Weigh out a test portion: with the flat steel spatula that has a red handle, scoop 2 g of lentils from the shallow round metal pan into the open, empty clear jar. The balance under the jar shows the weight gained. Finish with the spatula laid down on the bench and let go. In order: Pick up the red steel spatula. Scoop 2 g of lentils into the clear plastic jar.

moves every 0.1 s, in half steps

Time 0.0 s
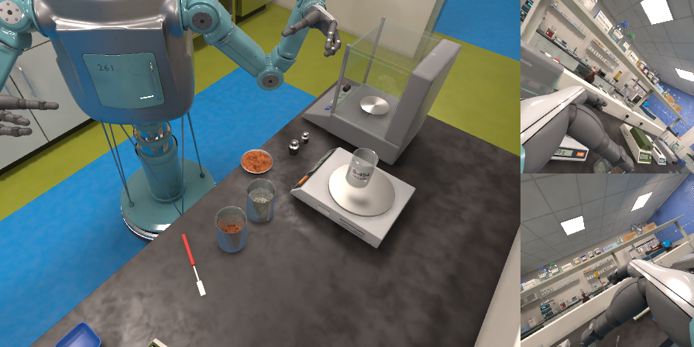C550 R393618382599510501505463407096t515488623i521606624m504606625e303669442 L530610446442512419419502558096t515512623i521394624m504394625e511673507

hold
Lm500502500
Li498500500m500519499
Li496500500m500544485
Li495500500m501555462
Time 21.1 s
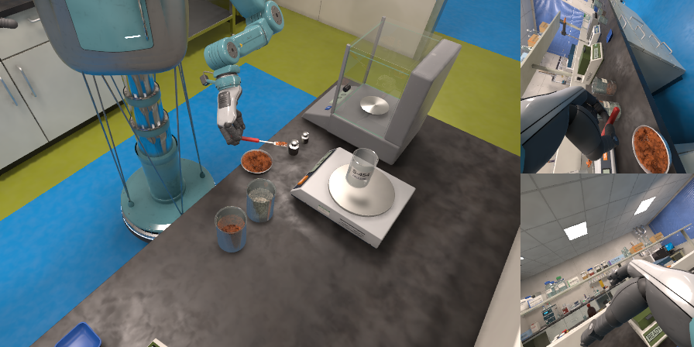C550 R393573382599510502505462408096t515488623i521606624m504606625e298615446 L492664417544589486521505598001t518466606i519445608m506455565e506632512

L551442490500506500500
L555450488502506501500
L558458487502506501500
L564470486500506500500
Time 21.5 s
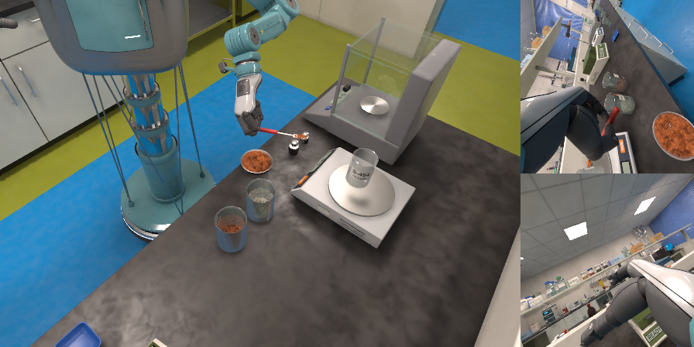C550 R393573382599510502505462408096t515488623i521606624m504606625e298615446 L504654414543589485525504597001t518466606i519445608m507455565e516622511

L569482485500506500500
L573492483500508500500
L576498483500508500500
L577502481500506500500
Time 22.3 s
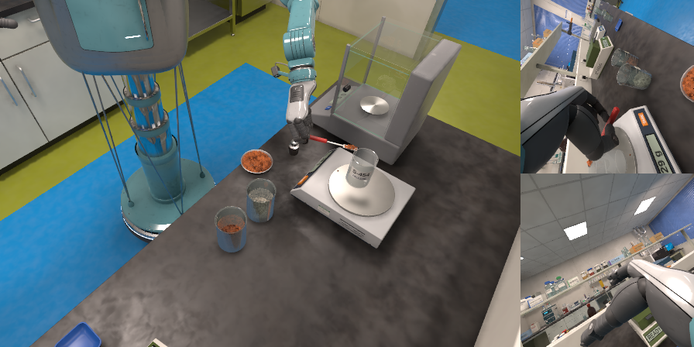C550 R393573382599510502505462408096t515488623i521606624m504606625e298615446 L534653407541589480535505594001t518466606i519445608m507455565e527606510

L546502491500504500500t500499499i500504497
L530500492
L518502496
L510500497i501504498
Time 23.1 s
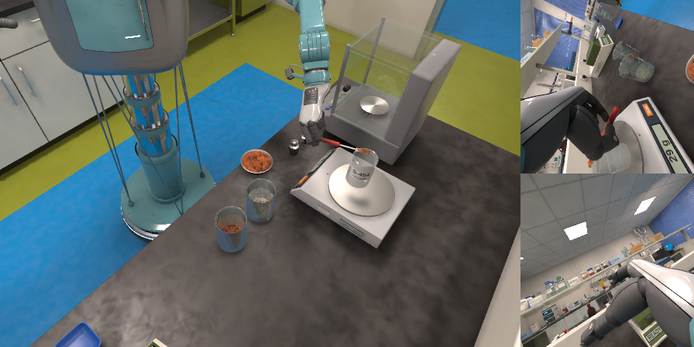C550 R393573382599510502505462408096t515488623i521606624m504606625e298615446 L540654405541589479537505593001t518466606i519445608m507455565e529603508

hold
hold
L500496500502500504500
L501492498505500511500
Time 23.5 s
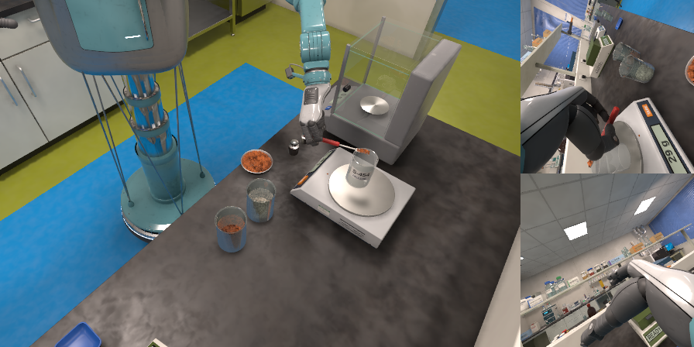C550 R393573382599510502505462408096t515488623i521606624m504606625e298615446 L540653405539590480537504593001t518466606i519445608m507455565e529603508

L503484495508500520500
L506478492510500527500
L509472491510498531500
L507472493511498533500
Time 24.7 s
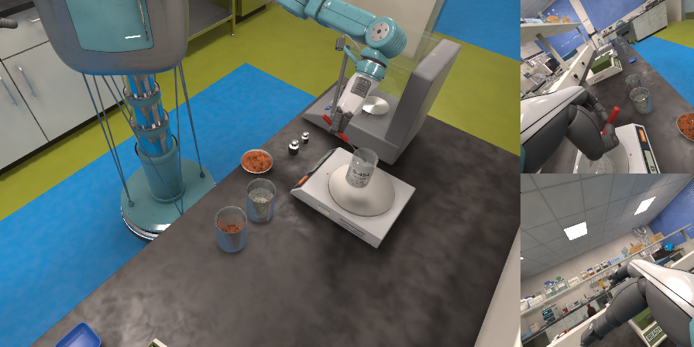C550 R393573382599510501505462408096t515488623i521606624m504606625e298615446 L546640402477597502533506594001t518466607i519445608m507455564e526599481

L506496499t500496498i501506496m500500499
Lt500498499i501504497
L502500501500498500500t500499499i501504498m500500501
hold
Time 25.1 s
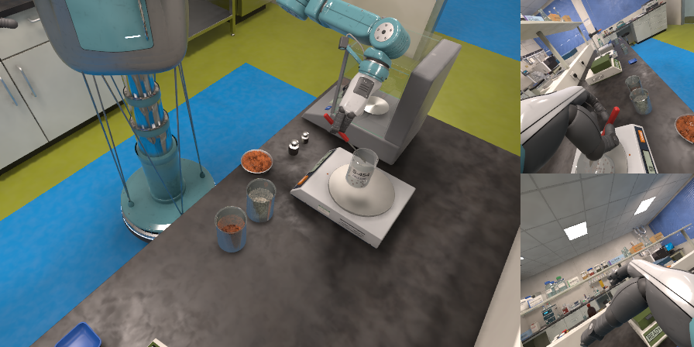C550 R393573382599510502505462408096t515488623i521606624m504606625e298615446 L546640402475597503532506594001t518466607i519445608m507455564e526598478

L500500500m500500502
L493494503498500496500
L483488507495500489500
L462482515494500484500
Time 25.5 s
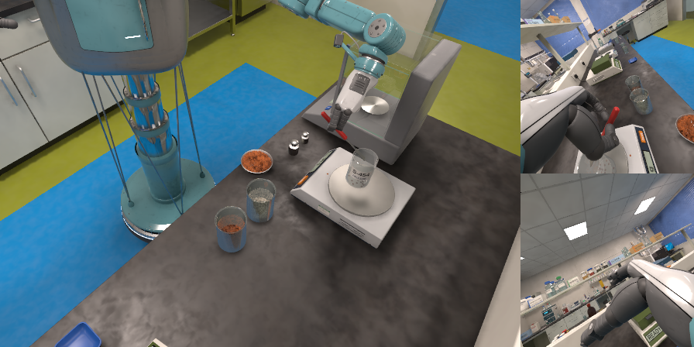C550 R393573382599510502505462408096t515488623i521606624m504606625e298615446 L544638403480598501532506594001t518466606i519445608m507455565e527599483

L441478521494498484500
L419482528495496489500t500498499
L406488532498494496500t500497499i500505497e521470581
L397492535500492503500m500500499
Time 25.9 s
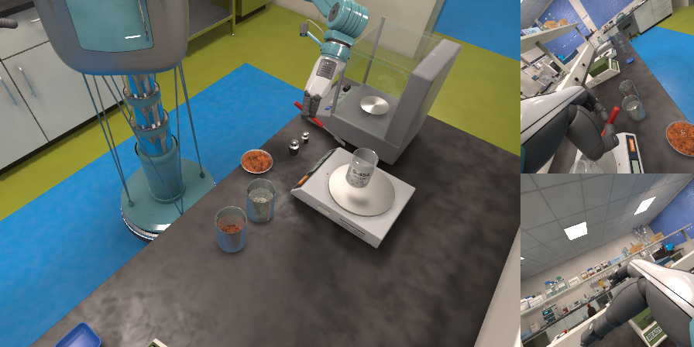C550 R393573382599510502505462408096t515488623i521606624m504606625e298615446 L527635409488599498529506595001t518466607i519445608m507455565e532596501

L394496535501492506500t500496498i501506496m500500498
L393498537501492506500t500495498i501507496
L396502536502492504500
L404516535502492504500
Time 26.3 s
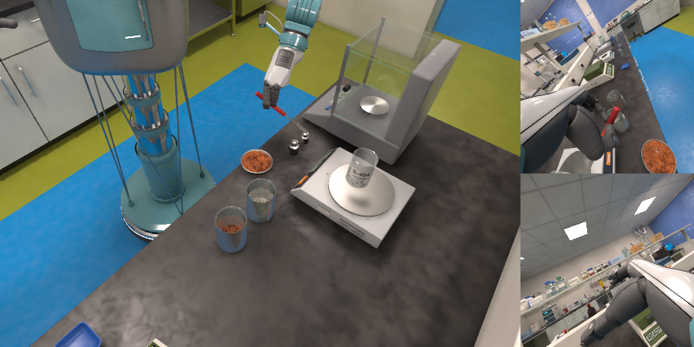C550 R393573383599510502505462408096t515488623i521606624m504606625e298615446 L505635417485599498523505597001t518466607i519445608m507455563e533590510

L415532530501492506500
L425552525501492506500e485546514
L433568521499492504500
L437574519499492504500t500496498i501506496
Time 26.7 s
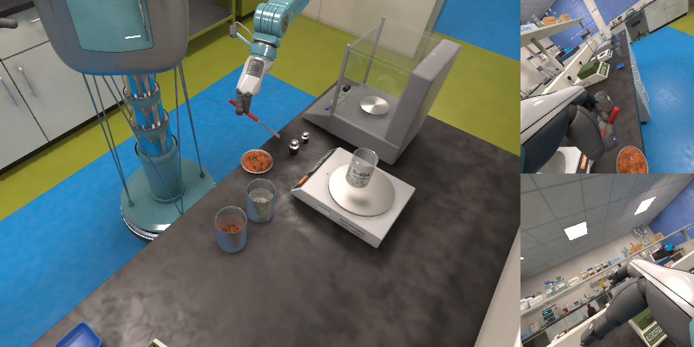C550 R393573382599510502505462408096t515488623i521606624m504606625e298615446 L489647422482598497517506598001t518466607i519445608m507455563e530598514

L438576518500492503500t500498499i501504498
L440576519500492503500m500500501
L440576519500492503500
L446574518500492503500m500500502
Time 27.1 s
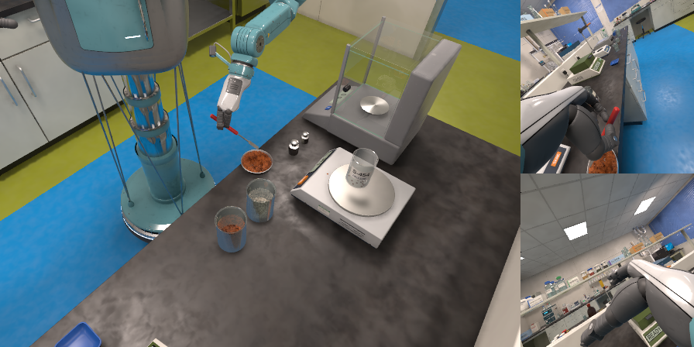C550 R393573382599510502505462408096t515488623i521606624m504606625e298615446 L477663426480598496511506599001t518466607i519445608m507455564e522614516

L452568515502494501500
L470558511500496500500
L487548505500498497500
L499540502499498494500
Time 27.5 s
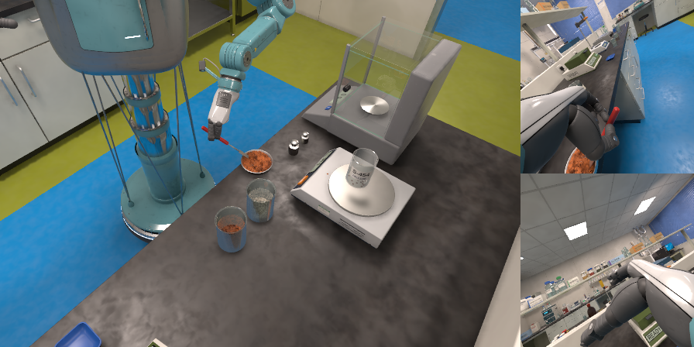C550 R393573382599510502505462408096t515488623i521606624m504606625e298615446 L471674427481598496508506599001t518466607i519445608m507455565e514623519

L504536501500500490500
L504536501499500480500
L503534500497500473500
L506530499496500470500
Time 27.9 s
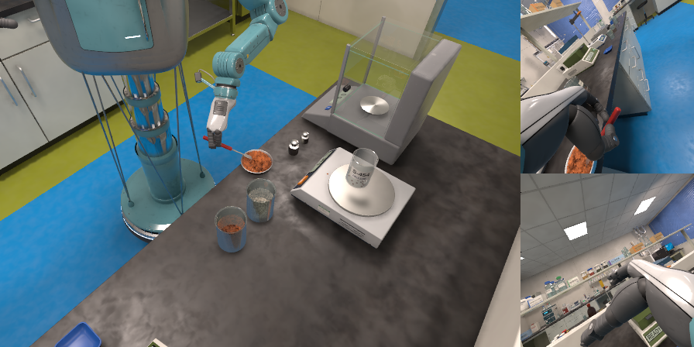C550 R393573382599510502505462408096t515488623i521606624m504606625e298615446 L473682427496600494509506599001t518466607i519445608m507455565e509628520

L508528499498500472500
L511524498499500474500
L513522499498500479500
L510518500498500479500
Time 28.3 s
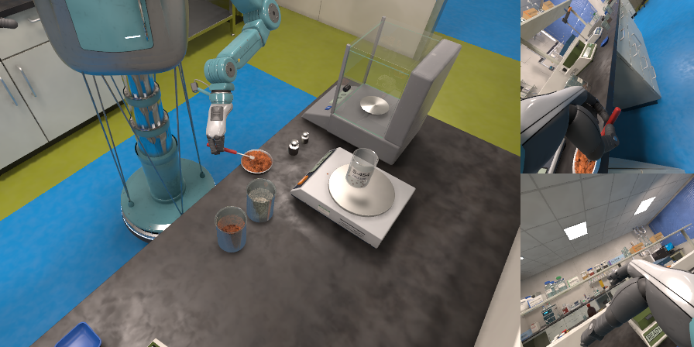C550 R393573382599510502505462408096t515488623i521606624m504606625e298615446 L476687427513599493510506599001t518466607i519445608m507455565e504632520

L504516501497500476500
L498514499497500476500
L496512499497498476500
L494512501497498476500
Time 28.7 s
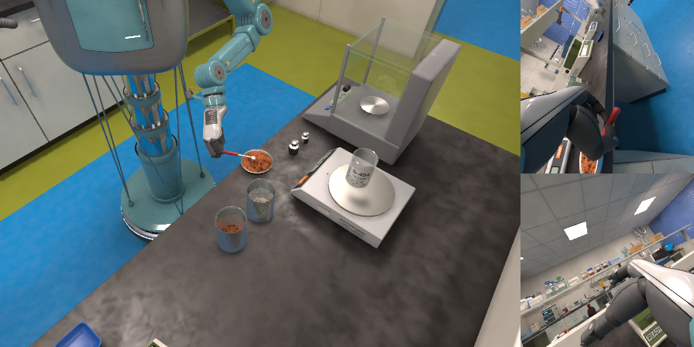C550 R393573382599510502505462408096t515488623i521606624m504606625e298615446 L476689427531595491510506599001t518466607i519445608m507455565e498636520

L494512501497500476500
L494508501499500477500
L494504501498500482500
L493496500499500487500
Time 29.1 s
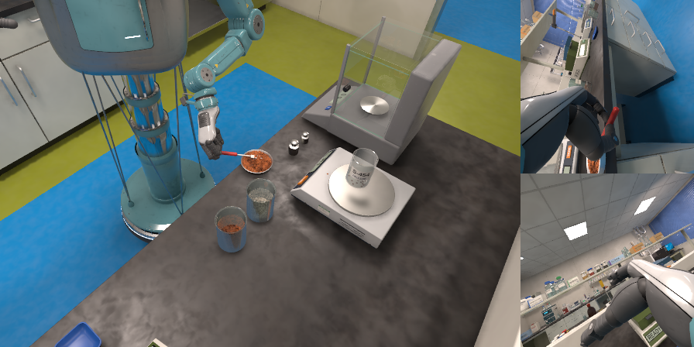C550 R393573382599510502505462408096t515488623i521606624m504606625e298615446 L476691427544589490511505599001t518466607i519445608m507455565e492639520

L492488501
L493486500
L494492501
L497496500
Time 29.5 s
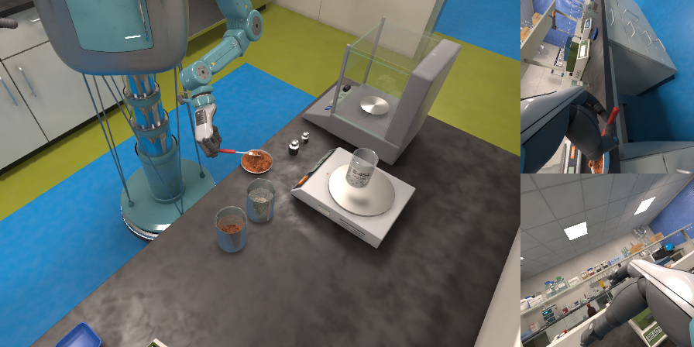C550 R393573382599510502505462408096t515488623i521606624m504606625e298615446 L474689427545589490511505599001t518466607i519445608m507455565e490640519

hold
hold
L504494498
L510488497500502500500
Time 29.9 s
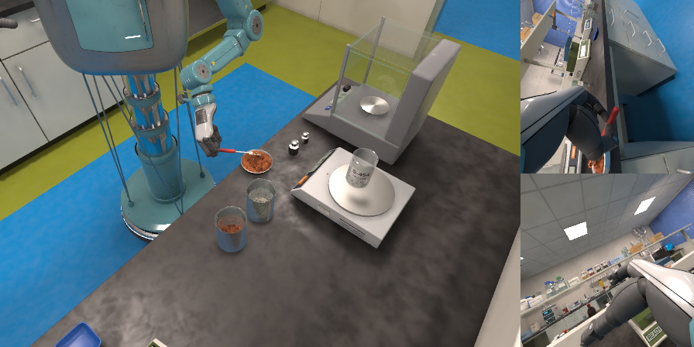C550 R393573382599510502505462408096t515488623i521606624m504606625e298615446 L475688427545589490511505599001t518466607i519445608m507455565e491640519

L515480496
L522472493500504500500
L529462491500504500500
L535454488500506500500
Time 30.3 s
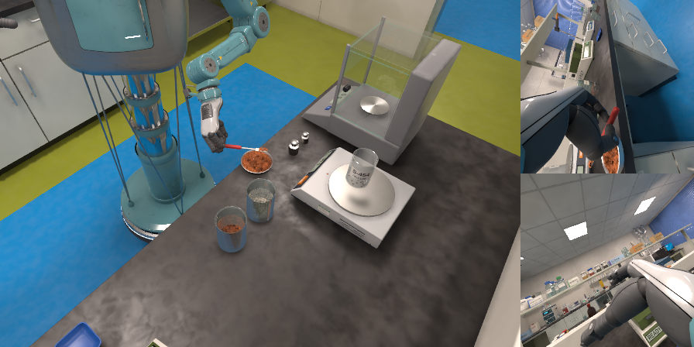C550 R393573382599510502505462408096t515488623i521606624m504606625e298615446 L480681425545589489514505599001t518466607i519445608m507455565e496637519

L538448488500506500500
L544444487500506500500
L544442487501506498500
L544442487501506498500
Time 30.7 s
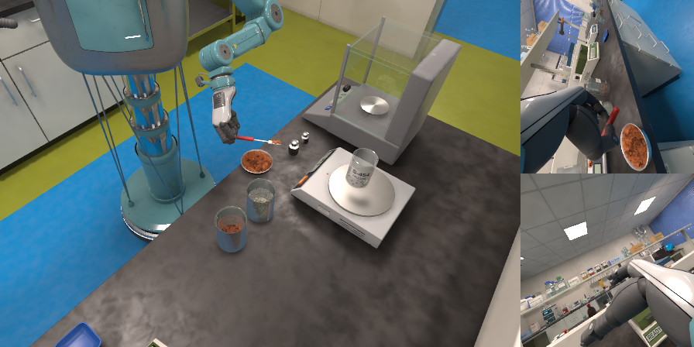C550 R393573382599510502505462408096t515488623i521606624m504606625e298615446 L488669423545588487519505598001t518466607i519445608m507455565e506631516

L545442485500506500500
L546442486500506500500
L546448486500506500500
L548454485500506500500e547448492
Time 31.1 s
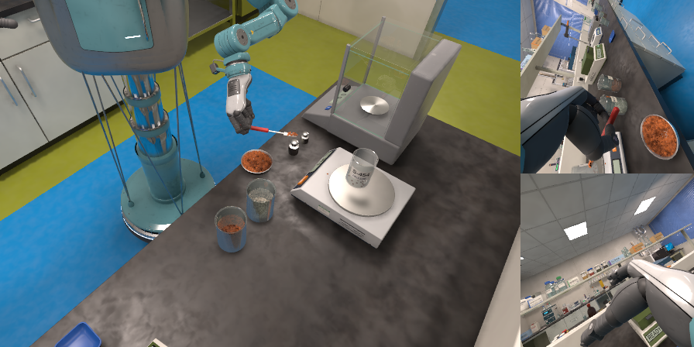C550 R393573382599510502505462408096t515488623i521606624m504606625e298615446 L498658420544588485523505597001t518466607i519445608m507455565e516623514

L553462481500506500500
L558472480500506500500
L562484478500506500500
L565492478500506500500
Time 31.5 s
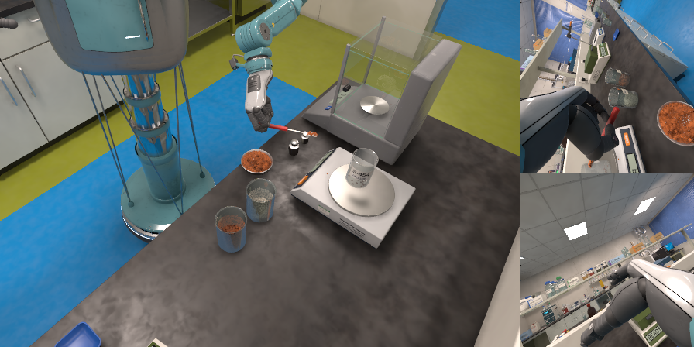C550 R393573382599510502505462408096t515488623i521606624m504606625e298615446 L510653415543588483528505596001t518466607i519445608m507455565e524612513

L569498475498506499500
L569502475498506499500
L569502475500506500500
L567502474500508500500
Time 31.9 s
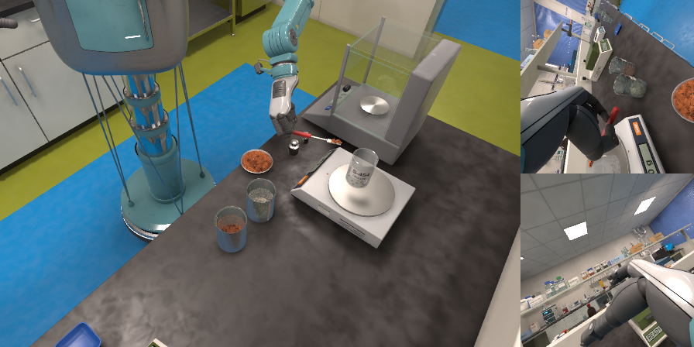C550 R393573382599510502505462408096t515488623i521606624m504606625e298615446 L525653410543588481532505595001t518466607i519445608m507455565e528604512

L566504476500506500500
L562502478500506500500
L551502480
L540502485498504499500
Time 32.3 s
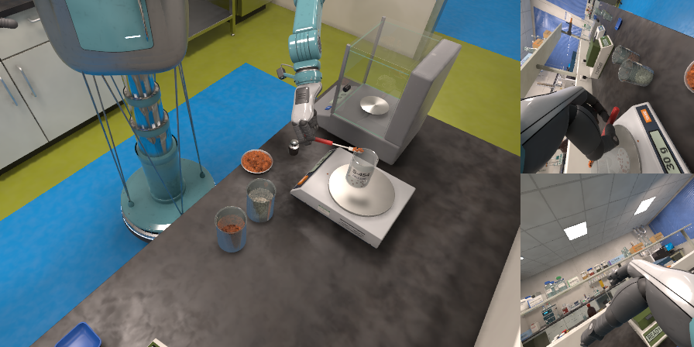C550 R393573382599510502505462408096t515488623i521606624m504606625e298615446 L537654405542588479536505593001t518466607i519445608m507455565e531599508

L527500490
L519500494
hold
hold
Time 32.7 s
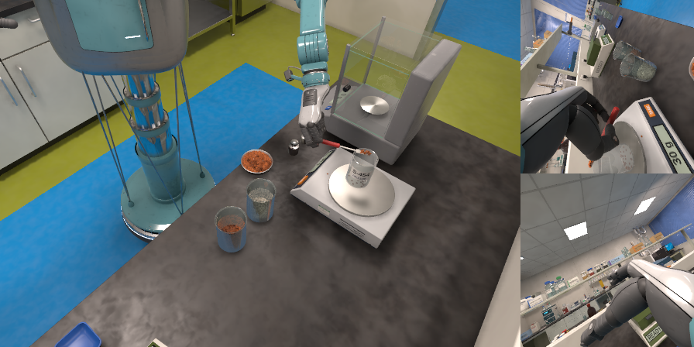C550 R393573382599510502505462408096t515488623i521606624m504606625e298615446 L540654404542588479537505593001t518466607i519445608m507455565e531599507

hold
L500496500504500505500
L500490500505500511500
L504484498508500520500
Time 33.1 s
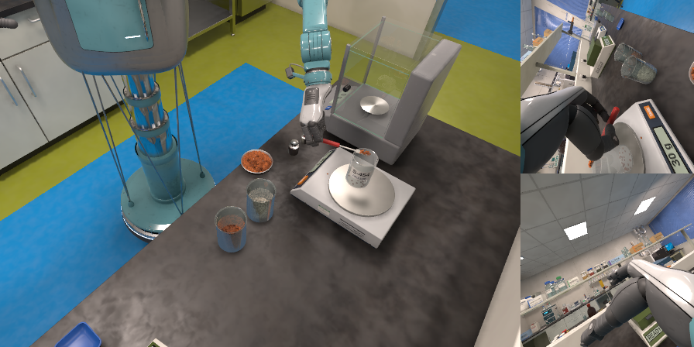C550 R393573382599510502505462408096t515488623i521606624m504606625e298615446 L540653404537591481536505593001t518466607i519445608m507455565e531597506

L507478497510500527500
L510474497512500531500
L510474497511500533500
L511474495511500533500
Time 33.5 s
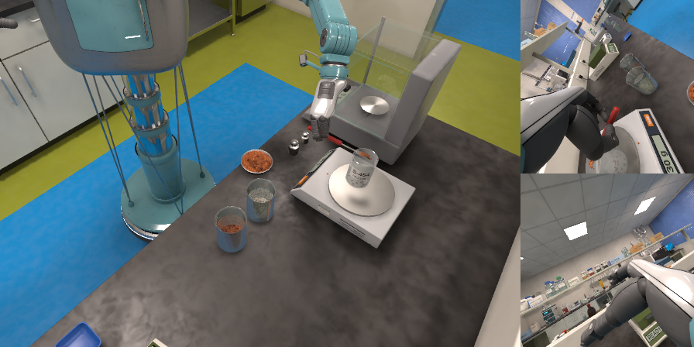C550 R393573382599510502505462408096t515488623i521606624m504606625e298615446 L541648404516598488535505593001t518466607i519445608m507455565e532596502

L513474495511500533500
L515476493513500534500t500497499i501505497m500500499
L517476493513500534500t500496498
L520478492511500533500i501506496m500500498
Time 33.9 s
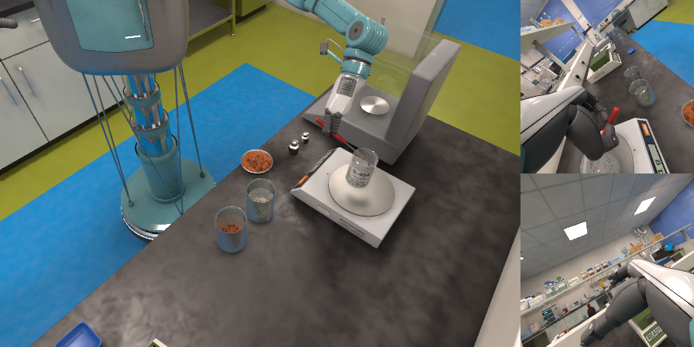C550 R393573382599510501505462408096t515488623i521606624m504606625e298615446 L544642403491600497534506594001t518466607i519445608m507455564e529599492

L519482494511500530500t501495498i501507496
L516488494508498523500
L511492495507498515500
L506496499503500507500i501506496
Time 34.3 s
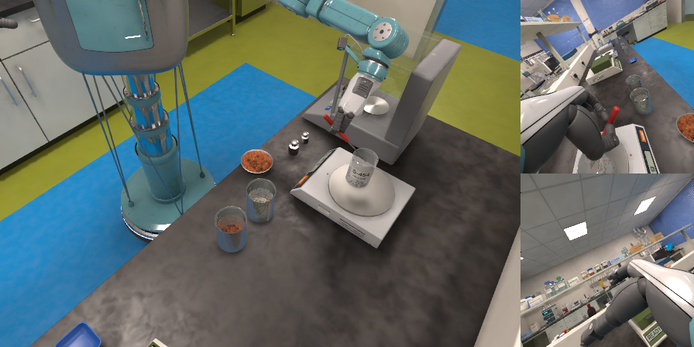C550 R393573382599510502505462408096t515488623i521606624m504606625e298615446 L546640402476597502533506594001t518466607i519446608m507455563e527597480

Lt500498499i501504498
Li501503498m500500501
hold
L500500500m500500502
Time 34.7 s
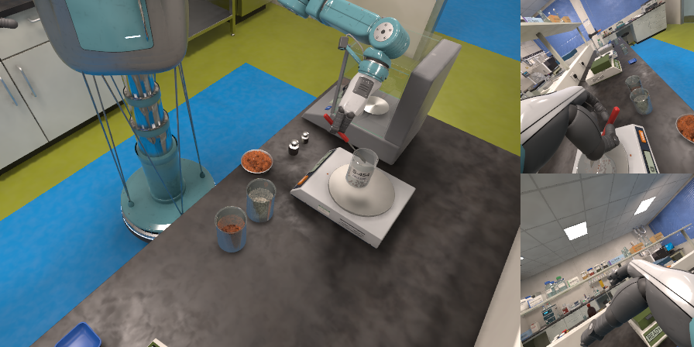C550 R393573382599510502505462408096t515488623i521606624m504606625e298615446 L546640402476597502533506594001t518466607i519445608m507455564e526597479

L494496501501500496500
L488492504499498492500
L474488506495496487500
L458488507493494483500
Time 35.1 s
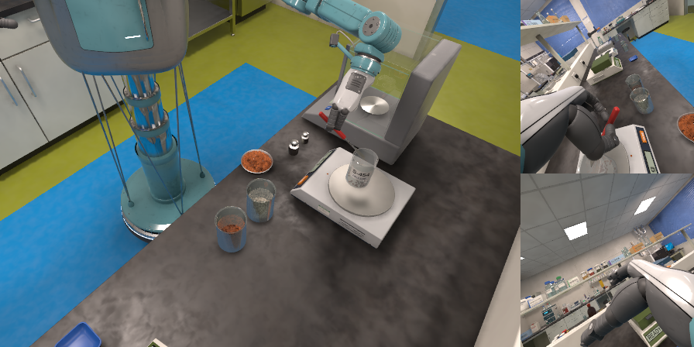C550 R393573382599510502505462408096t515488623i521606624m504606625e298615446 L542638403484599500532505595001t518466607i519445608m507455565e528598486

L440492504492488477500
L425500498493482475500i500504497
L414512493495478477500t500497498i500505497
L410518488495476479500t500496498m500500499
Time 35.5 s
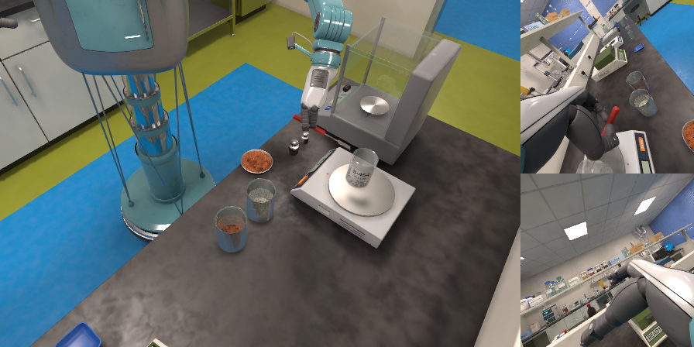C550 R393573383599510502505462408096t515488623i521606624m504606625e298615446 L528639402502600495519504598001t518466607i519445608m507455565e532595499

L410522485495474479500i501506497m500500498
L412524482495472479500t500495497i501506496
L419524479498472479500t500494497i501507496
L423524477499472477500
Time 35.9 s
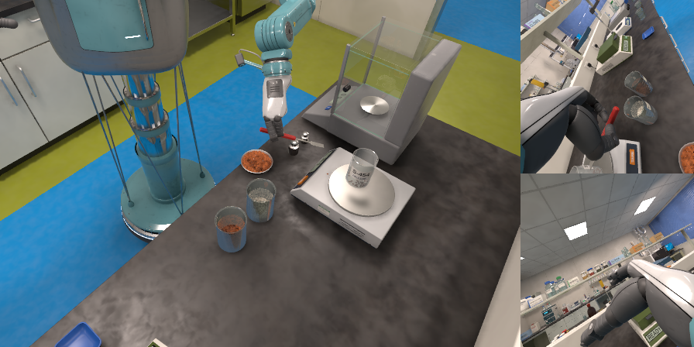C550 R393573383599510502505462408096t515488623i521606624m504606625e298615446 L510644398519598495501505600001t518466607i519445608m507455563e528603494

L426522477502470477500
L427522478502470477500t500496498i501506497
L432524478502472477500t500495497i501506496
L436528479503472478500t500496498
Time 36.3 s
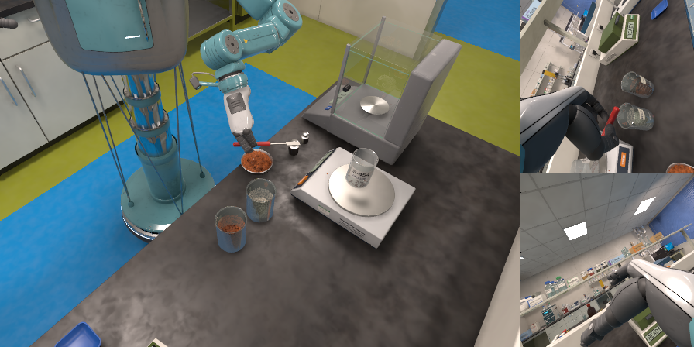C550 R393573382599510501505462408096t515488623i521606624m504606625e298615446 L496649394535594502481505598001t518466607i519445608m507455563e515617480

L444534482504476481500t500495497
L456544486506480485500t500497498i501505497m500499499
L471560492505488489500t500498499i501504498m500499500
L483574496505492493500m500500501
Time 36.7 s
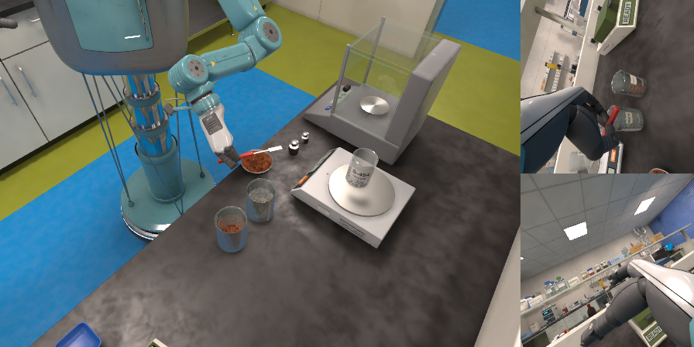C550 R393573382599510502505462408096t515488623i521606624m504606625e298615446 L488660392543590511469504595002t518466607i519445608m507455563e502624470

L494584498m500501502
L498588499502500501500m500501502e484516508
L502588501
L502586501502500501500t500497498i501505497m500500499
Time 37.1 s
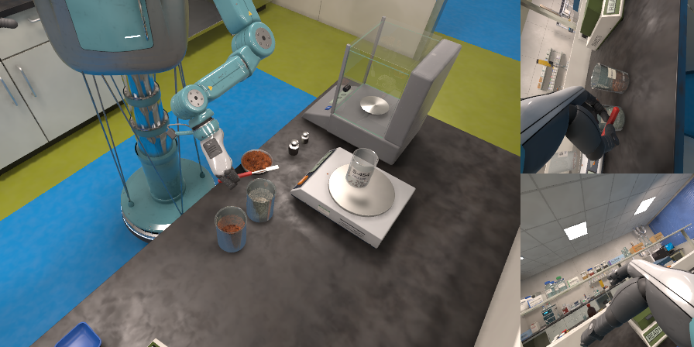C550 R393573382599510502505462408096t515488623i521606624m504606625e298615446 L488678392543589513468502595001t518466607i519445608m507456565e497628471

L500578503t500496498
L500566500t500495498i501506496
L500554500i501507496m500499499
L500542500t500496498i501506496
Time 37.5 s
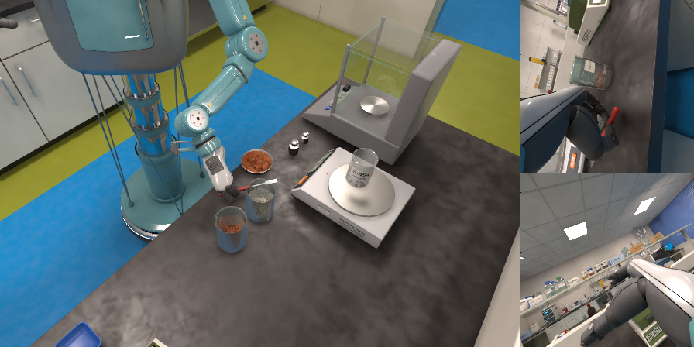C550 R393573382599510502505462408096t515488623i521606624m504606625e298615446 L488691392543589513467502594001t518466607i519445608m507455563e493631472

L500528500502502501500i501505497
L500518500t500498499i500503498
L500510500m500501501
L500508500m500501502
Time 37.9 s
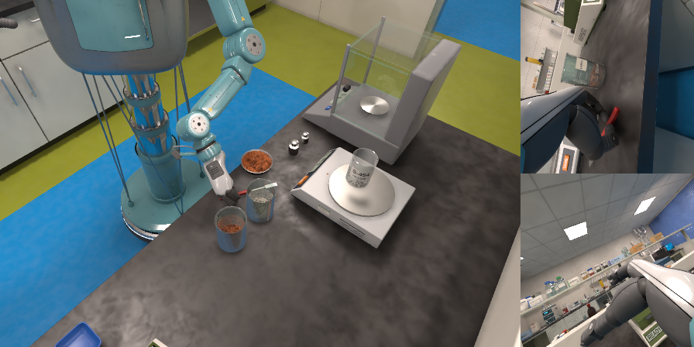C550 R393573383599510502505462408096t515488623i521606624m504606625e298615446 L488695392543589514468501595001t518466607i519445608m507455564e491632472

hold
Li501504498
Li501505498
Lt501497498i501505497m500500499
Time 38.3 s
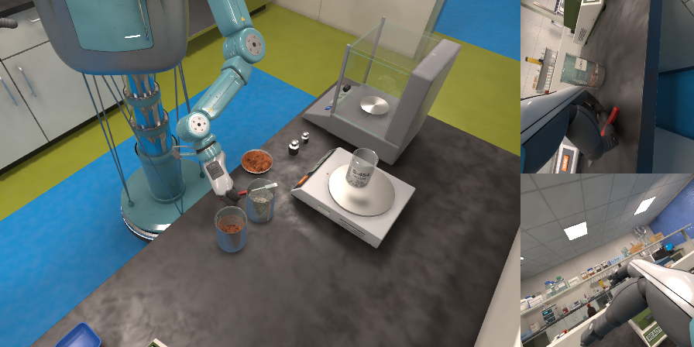C550 R393573383599510502505462408096t515488623i521606624m504606625e298615446 L488695392543590513468501595001t517466607i519445608m507456565e491632472

L500500500t501496498i501506497
Lm500499498
hold
hold
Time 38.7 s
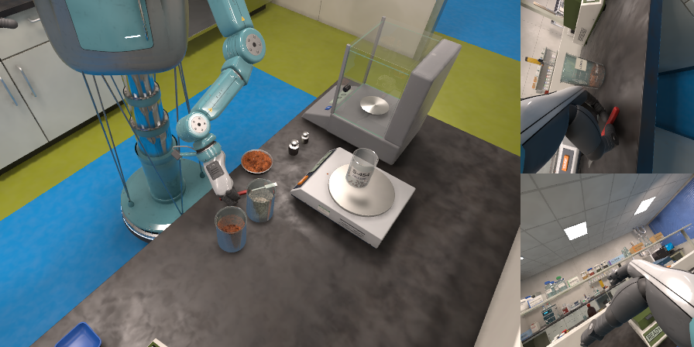C550 R393573382599510502505462408096t515488623i521606624m504606625e298615446 L488695392542590514468501595001t518466606i519445608m507455563e491632472

Lt500497498i501505497
Lt500499499i500502499
Lt500501500i500499500
hold
Lt500502500i500498500
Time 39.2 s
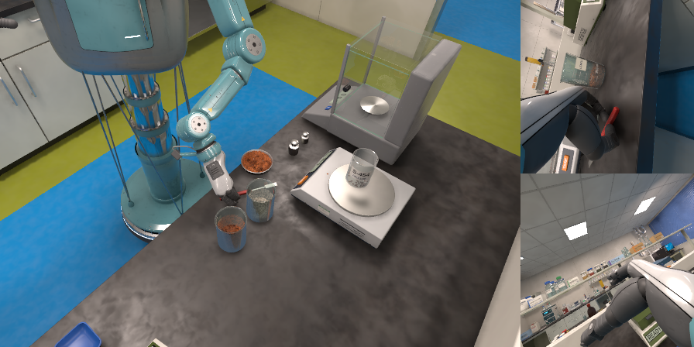C550 R393573382599510502505462408096t515488623i521606624m504606625e298615446 L488695392543589514468501595003t518467606i519444608m507455563e491632472

Lt500503500i500498500
Lt500505500i499495500m500500501
Lt499510502i498486500m500501505
Lt499510501i498484500m500500506
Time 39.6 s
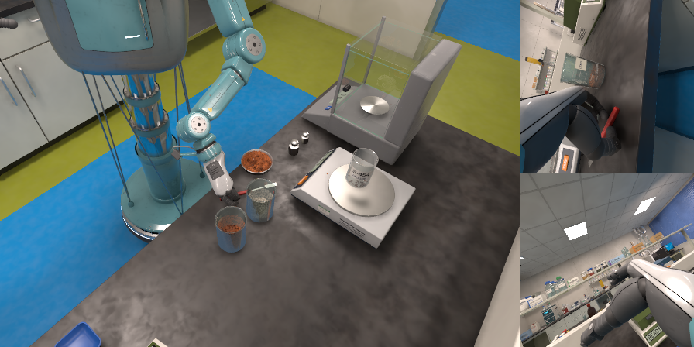C550 R393573382599510502505462408096t515488623i521606624m504606625e298615446 L488695392543589514468501595012t518473607i518438608m507455564e491632472

Lt499508501i499490500m500500506
Lt500505500m500500505
Lt500503499m500501505
hold
